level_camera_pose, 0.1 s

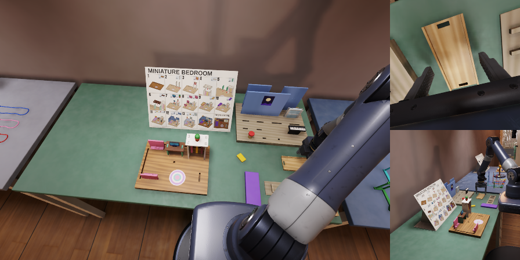R 475 749 351, 0 100 0, -10 0 -100, 84. Base. Head 5 55. Camera 787, 0 82 57, 100 0 0
R619687338500600500490500400084 B500500500 E500500

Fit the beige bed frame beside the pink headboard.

R619689338
